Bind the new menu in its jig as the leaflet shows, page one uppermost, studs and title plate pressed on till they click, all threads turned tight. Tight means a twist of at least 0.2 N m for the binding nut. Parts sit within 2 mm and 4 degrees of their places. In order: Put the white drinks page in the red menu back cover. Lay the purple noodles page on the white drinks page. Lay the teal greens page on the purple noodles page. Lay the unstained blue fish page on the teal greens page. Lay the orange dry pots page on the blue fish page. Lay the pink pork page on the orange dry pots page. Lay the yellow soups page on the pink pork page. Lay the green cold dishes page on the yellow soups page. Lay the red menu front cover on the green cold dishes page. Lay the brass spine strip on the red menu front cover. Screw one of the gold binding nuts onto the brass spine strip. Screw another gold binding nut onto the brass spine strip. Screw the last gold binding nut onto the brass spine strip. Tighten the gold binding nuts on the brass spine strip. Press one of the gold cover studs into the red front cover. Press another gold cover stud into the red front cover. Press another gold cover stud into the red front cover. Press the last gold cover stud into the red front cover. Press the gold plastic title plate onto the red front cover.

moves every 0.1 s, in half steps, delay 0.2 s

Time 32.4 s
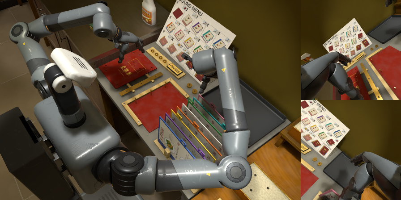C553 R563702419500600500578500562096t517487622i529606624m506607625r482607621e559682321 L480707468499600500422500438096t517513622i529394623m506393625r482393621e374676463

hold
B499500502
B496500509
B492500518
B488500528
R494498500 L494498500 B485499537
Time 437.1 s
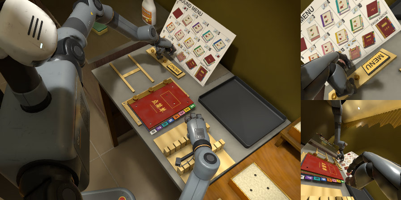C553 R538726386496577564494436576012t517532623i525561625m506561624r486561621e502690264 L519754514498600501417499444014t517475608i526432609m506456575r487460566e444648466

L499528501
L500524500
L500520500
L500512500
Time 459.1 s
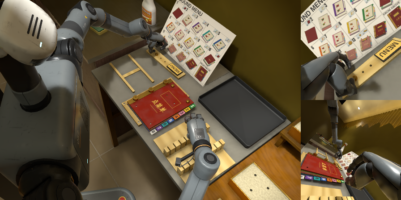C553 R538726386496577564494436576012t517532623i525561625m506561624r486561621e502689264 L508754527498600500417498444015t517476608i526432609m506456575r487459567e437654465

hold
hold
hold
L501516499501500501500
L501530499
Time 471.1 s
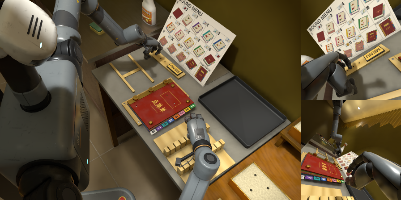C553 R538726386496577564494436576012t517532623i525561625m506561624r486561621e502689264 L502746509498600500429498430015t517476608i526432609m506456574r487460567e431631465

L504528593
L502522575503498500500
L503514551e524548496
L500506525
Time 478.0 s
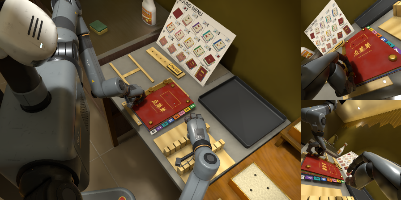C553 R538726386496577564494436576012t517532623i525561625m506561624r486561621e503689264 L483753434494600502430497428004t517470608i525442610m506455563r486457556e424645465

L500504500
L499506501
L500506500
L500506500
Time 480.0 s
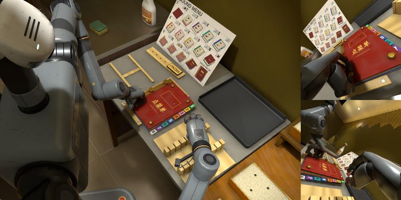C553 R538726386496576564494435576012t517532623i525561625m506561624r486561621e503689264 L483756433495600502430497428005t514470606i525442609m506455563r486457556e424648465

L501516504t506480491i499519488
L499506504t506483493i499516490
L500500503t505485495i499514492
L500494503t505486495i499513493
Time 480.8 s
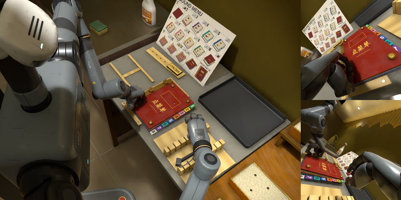C553 R539726386496577564494436576012t517532623i525561625m506561624r486561621e503689263 L483755434493600501430496428004t514470608i525443610m506455563r486457556e424647465

hold
Li499509494
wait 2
Lt502495498i500505497
Lt499500500i500501500
Lt500501500i500499500
L499496501t500502500i500498500
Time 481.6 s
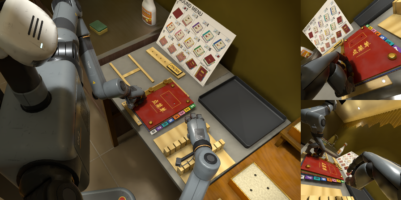C553 R539726386495577564494436576012t517532623i525561625m506561624r486561621e503689264 L483755434493600501431496428004t515470608i525443610m506455563r486457556e424647465

L500480500t500503500i500496500
L503460503t501505500i501493500m500501503r500501502
L514442520t501508499i501489499m500501507r500502506
L531438539500502500500t502511500i502485500m500502507r500502508
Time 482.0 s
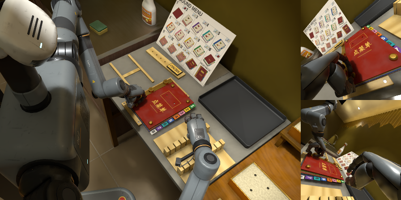C553 R538726386495577564494436576012t517532623i525561625m506561624r486561621e503689264 L483754434494600501431497428006t515472608i525442610m506455563r486457556e424644465

L549458562500504497500t501511502i501487500m500500506
L562484580500506497500t501505500m500499505r500500504
L567498588
L569500590499504499500r500500502
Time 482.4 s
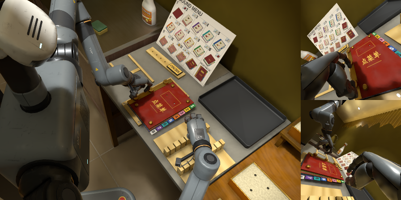C553 R538726386495576564494436576012t517532623i525561625m506561624r486561621e503689264 L490741442495600502430497429026t517484609i526426609m506457571r487460564e427628465

L566500587500506497500m500500501
L564498586
L564500586500504497500
L566506587499506496500
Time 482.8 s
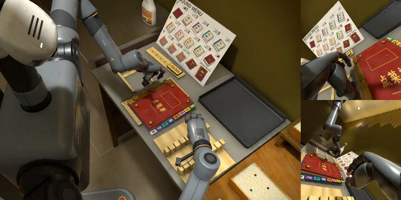C553 R538726386496577564494436576012t517532623i525561625m506561624r486561621e503689264 L504742461495600501427497432029t517485608i527422609m506456574r487460567e429628465

L564518586
L563530584501504496500e531564505
L560540579503504497500
L557544573501504499500
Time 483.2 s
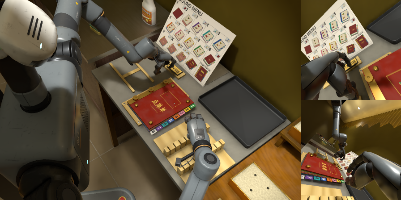C553 R538726386496577564494436576012t517532623i525561625m506561624r486561621e503689264 L518744480496600500425498434029t517485608i527422609m506456575r487460567e432638466

L543538556501504499500
L529526539
L513514521
L503504506501500499500
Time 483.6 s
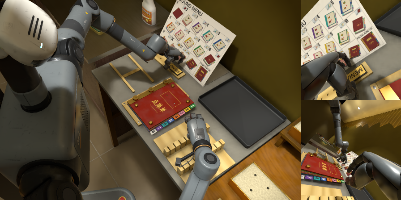C553 R538726386496577564494436576012t517532623i525561625m506561624r486561621e503689264 L529751495497600500423498437029t517485608i527422609m506456575r487460567e440651465

hold
hold
hold
L499512499
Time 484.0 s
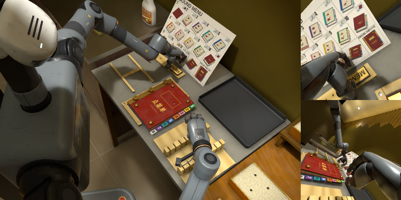C553 R538726386496577564494436576012t517532623i525561625m506561624r486561621e503689264 L532754499498600501422499437029t517485608i527422609m506456575r487460567e442654465

L499522499
L499526499
L499526499
L497524500
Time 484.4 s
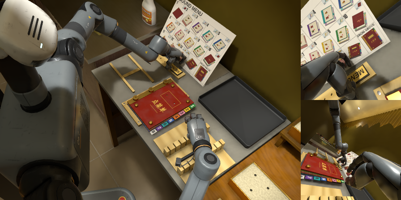C553 R538726386496577564494436576012t517532623i525561625m506561624r486561621e503689264 L532756499498600501422499437029t517485608i527422609m506456575r487460567e443656465

L499520499
L500510500
hold
L500500500
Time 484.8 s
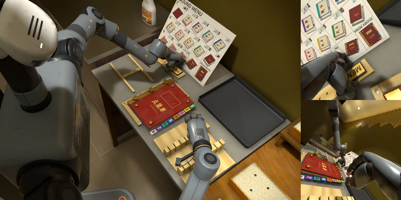C553 R538726386496577564494436576012t517532623i525561625m506561624r486561621e503689264 L531761499498600501422499437029t517485608i527422609m506456575r487460567e443660463

hold
Lt500497500i500502500
Lt500495500i499504500
hold
Lt500496500i500500499
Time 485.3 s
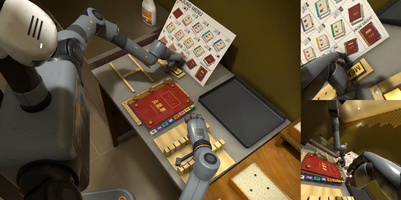C553 R538726386496577564494436576012t517532623i525561625m506561624r486561621e503689264 L532762498498600501422499437027t517483608i527423609m506456575r487460567e443661463

Lt500501499i500502499
Lt501498499i500505498m500500499r500500499
Lt501495499i500508498m500500497r500500497
Lt501492498i500509497
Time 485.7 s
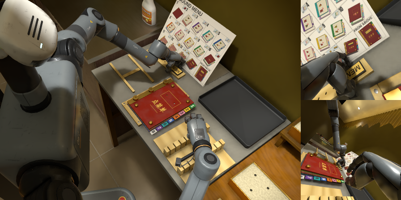C553 R538726386496577564494436576012t517532623i525561625m506561624r486561621e503689264 L532762498498600501422499437024t517481608i527426609m506456575r487460567e443661463

Li499507498m500500497r500500497
Lt501491498i500508498m500500497r500500497
Lm500500497r500500497
L500496500t501490498m500500497r500500497
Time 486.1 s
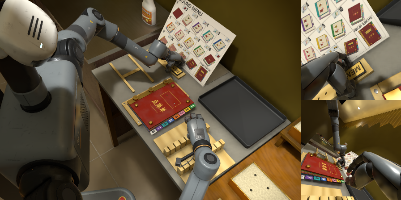C553 R538726386495577564494436576012t517532623i525561625m506561624r486561621e503689264 L532762498498600501422499437021t517480607i526429608m506456571r487460563e443661463

L500482500m500500497r500500497
L500466497500504500500
L498462487500514500500i499508498m500500497r500499498
L496466476500526500500
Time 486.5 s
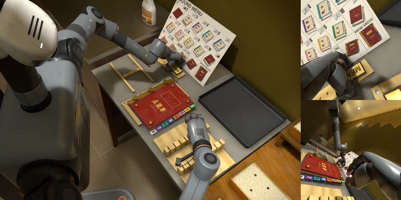C553 R539726386495577564494436576012t517532623i525561625m506561624r486561621e503689264 L532759498498600501422499437020t516479608i526429608m506456567r487459559e443659464

L495476468500536500500
L495482465500540500500m500499498r500499499
L495484465499542501500
L495484465499542501500
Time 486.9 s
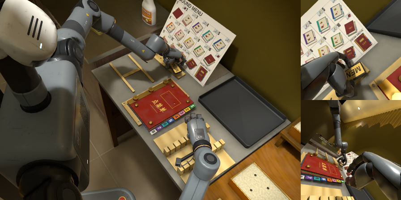C553 R538726386495576564494436576012t517532623i525561625m506561624r486561621e503689264 L531753493499600502411499455020t516479608i526429609m506456565r487458558e440652465

L495482462500542500500
L497484460500542500500
L495484465500542500500
L497484469499542499500
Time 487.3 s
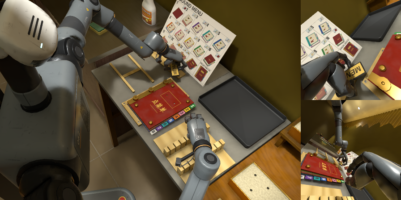C553 R538726386495577564494436576012t517532623i525561625m506561624r486561621e503689264 L530750485498600502401499486021t516479608i526429609m506455563r487458557e441644466

L496488473497542500500e537462494
L496490479499542501500
L494494480500542503500
L497494483499542501500
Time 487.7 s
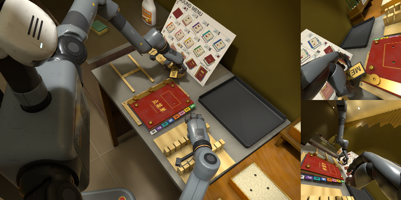C553 R539726386496577564494436576012t517532623i525561625m506561624r486561621e503689264 L529747479499600502402499517021t516479608i526429609m506455563r487458557e448635465

L497494483499542501500
L498494484500542500500
L500494483500542500500
L497492483499542501500
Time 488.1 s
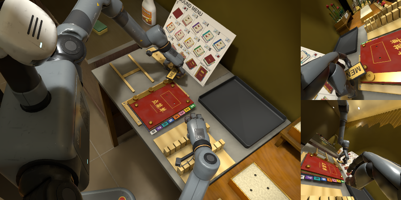C553 R538726386496577564494436576012t517532623i525561625m506561624r486561621e502689264 L529745475499600502412498547021t516479608i526429609m506455563r487458557e453634465

L497494483499542501500
L498494484500542500500t503491497r500499499
L500496483500542500500
L498498484500540500500
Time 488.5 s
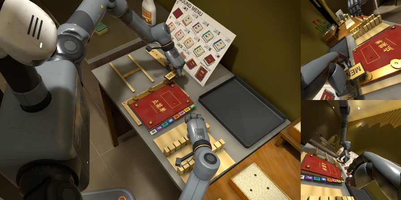C553 R538726386496577564494436576012t517532623i525561625m506561624r486561621e503689264 L528744472499600502428498570021t516479608i526429609m506455563r487458557e457635464

L498502482499540501500
L497504483499542501500
L497506483500542500500
L498506484500542500500
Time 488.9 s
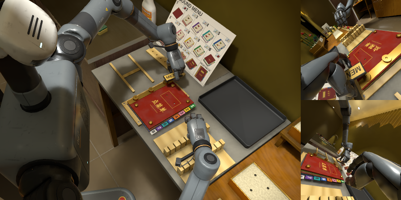C553 R538726386496577564494436576012t517532623i525561625m506561624r486561621e503689264 L528744468499600501457499590021t516479608i526429609m506455563r486457556e462638462

L500506483500542500500
L497506483501542501500
L497504483501542501500
L498504482500542500500
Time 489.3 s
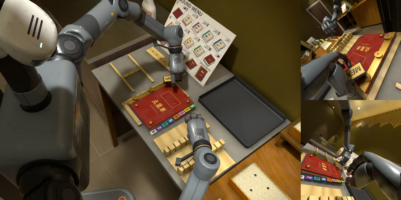C553 R538726386496577564494436576012t517532623i525561625m506561624r486561621e503689264 L527745465500600501488499599021t516479608i526429609m506455563r486457556e468641460

L498506479500542500500e518522490
L497508477500540500500e515518490
L496510473500540500500
L495512465500542500500
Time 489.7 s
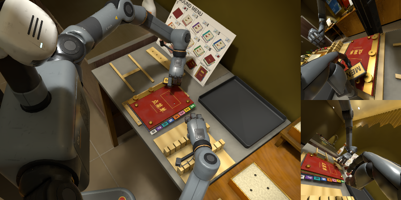C553 R538726386495577564494436576012t517532623i525561625m506561624r486561621e503689264 L527747461500600501520499598021t516479608i526429609m506455563r486457556e473644457

L495512462501542501500
L497512463501542501500
L495512462500542500500
L495512462500542500500
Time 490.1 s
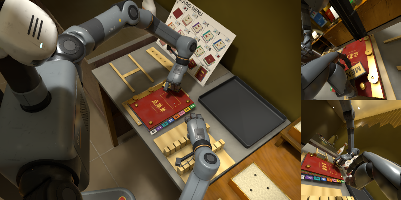C553 R538726386496577564494436576012t517532623i525561625m506561624r486561621e503689264 L526749454500600501549499587021t516479608i526429609m506455563r486457556e478646454

L495512465500540500500
L495512465501538501500
L497508472501532501500
L497506480500522500500
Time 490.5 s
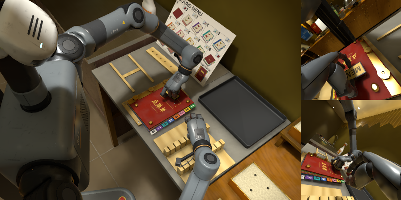C553 R538726386496577564494436576012t517532623i525561625m506561624r486561621e503689264 L525752446500600500574499568021t516479608i526429609m506455563r486457556e483646451

L498504490499510501500
hold
L500500500500500500500
hold
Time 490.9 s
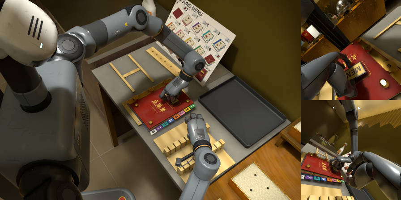C553 R538726386496576564494436576012t517532623i525561625m506561624r486561621e503689264 L525753442500600500582500557021t516479608i526429609m506455563r486457556e486646449

hold
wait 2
L499500501503498500500
L499500501504496499500
L499502499504494499500
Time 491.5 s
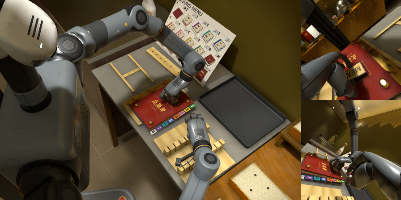C553 R538726386495577564494436576012t517532623i525561625m506561624r486561621e503689264 L525753442500600500582500557021t516479608i526429609m506455563r486457556e486646448

L499502499506492500500
L499504499506492500500e493504504
L500506500504496499500
L500508500
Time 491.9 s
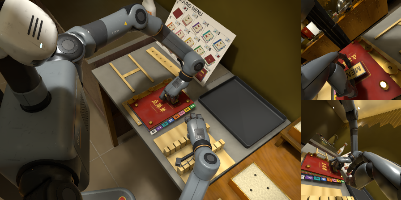C553 R538726386495577564494436576012t517532623i525561625m506561624r486561621e503689264 L525754442500600504580497560021t516479608i526429609m506455563r486457556e486646449

L500506500
L500504500
L500504500
L500504500
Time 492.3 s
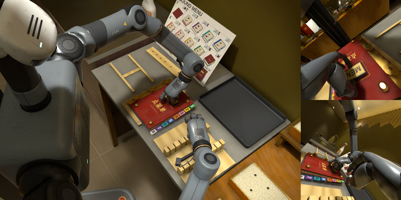C553 R538726386495577564494436576012t517532623i525561625m506561624r486561621e502689264 L525755442501600506579496562021t516479608i526429609m506455563r486457556e485647449

L500504500
hold
hold
hold
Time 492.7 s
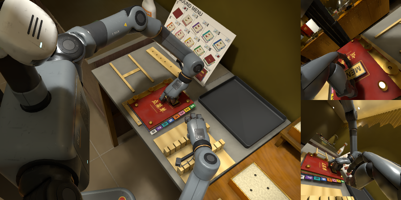C553 R538726386495577564494436576012t517532623i525561625m506561624r486561621e502689264 L525756442501600506579496562021t517479608i526429609m506455563r486457556e485648449

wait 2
L500506500t504485495i499514494m500500501r500501501
L500510500t505477491i498521489
L500514500t505476491i498522489
L500520503t505475491i498523489
L500522503m500500499
L501526501t504475491
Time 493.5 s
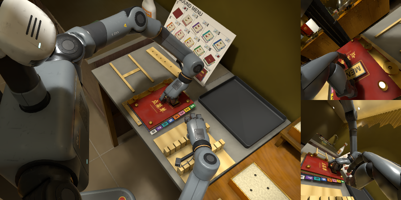C553 R538726386496576564494436576012t517532623i525561625m506561624r486561621e502689264 L525757442501600506579496562021t516479607i526429608m506455564r486458557e486648449

L501526501
L501526501
hold
R506502503
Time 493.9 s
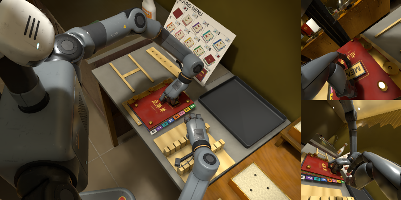C553 R538726386496576564494435576012t517532623i525561625m506561624r486561621e502689264 L525757442501600506578496562021t516479607i526428608m506455563r487458557e486649448

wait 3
L500514500t503480494i498520492r500499499
L500504500t503483496i499517494
L501498499t503485496i499515495
L501492499t503486497i499514496
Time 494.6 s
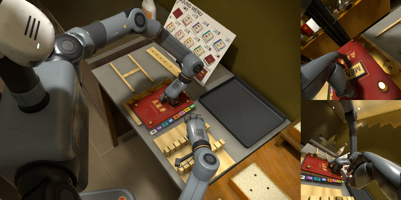C553 R538726386496576564494436576012t517532623i525561625m506561624r486561621e502689264 L525757442501600506578496562021t516479607i526429608m506455563r486457556e486649448

L500492500t502488497i499513496
Li499512496
Lt502489496i499511495
hold
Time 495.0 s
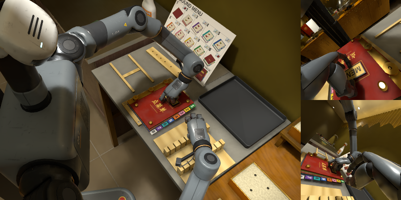C553 R539726386496577564494436576012t517532623i525561625m506561624r486561621e503689264 L525756442501600506579496562020t516479608i526429609m506455563r486457556e485648449

Lt502490497i499510496
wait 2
Lt501495498i500505498
Lt500500499i500501500
Lt500501500i500499500
L500496500t500502500i500499500
L500480500t500503500i500498499
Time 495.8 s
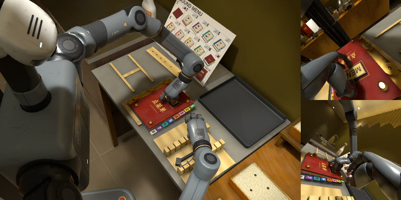C553 R538726386496577564494436576012t517532623i525561625m506561624r486561621e502689264 L525756442501600506579496562021t516479608i526428609m506455563r486457556e485647449

L500462500t500504500i500497500
L496446501500496500500t501508504i501492504m500501504r500502504
L486438503500492500500t501509507i501491507m500502507r500501505
L466444512497478500500i501493507m500502507r500501505
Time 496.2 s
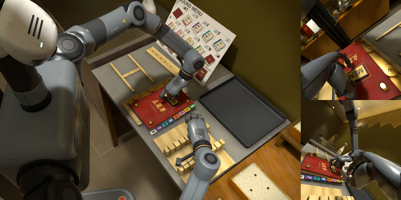C553 R539726386495577564494436576012t517532623i525561625m506561624r486561621e502689264 L525750442501600506578496562026t516482608i527425610m506455563r486457556e484644450

L448454519497466500500t500504503i500497503m500500506r500501506
L438462523497460500500t500502502m500499505
L438464523496458501500r500501504
L438466523496458501500
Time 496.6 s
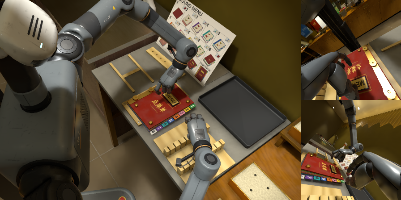C553 R539726386495576564494436576012t517532623i525561625m506561624r486561621e502689264 L517739445501600505565495575038t517491615i527416617m506457572r487459564e474634457

R500500500 L439466522496458499500
L439464522496458499500
L439464522497460500500
L439466522497460500500
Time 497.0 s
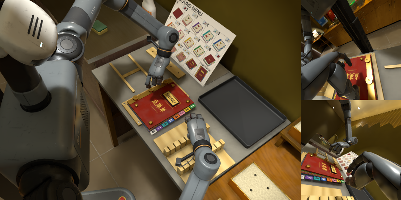C553 R539726386495576564494436576012t517532623i525561625m506561624r486561621e502689264 L503731450500600503538497592039t517492616i527416617m506456574r487460566e454627464

L444468520496462501500
L453474516497470500500
L469484512497480500500
L486492506497488500500
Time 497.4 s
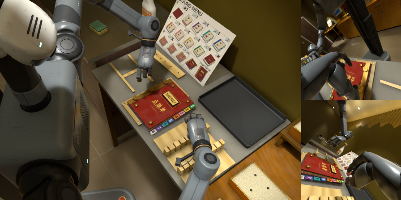C553 R538726386495576564494436576012t517532623i525561625m506561624r486561621e503689264 L491723454500600501510499600039t517492616i527416617m506456574r487460566e435621464

L496498501
L500500500
hold
hold
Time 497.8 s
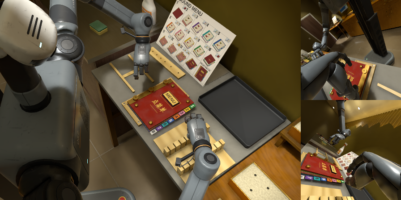C553 R538726386495576564494436576012t517532623i525561625m506561624r486561621e503689264 L488722455500600500502500600039t517492616i527416617m506456574r487460566e428619463

hold
hold
L500500500
hold
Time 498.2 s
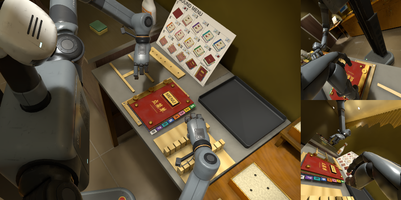C553 R538726386496577564494436576012t517532623i525561625m506561624r486561621e502689264 L488722455500600500502500600039t517492616i527416617m506456574r487460566e429619463

hold
hold
hold
hold
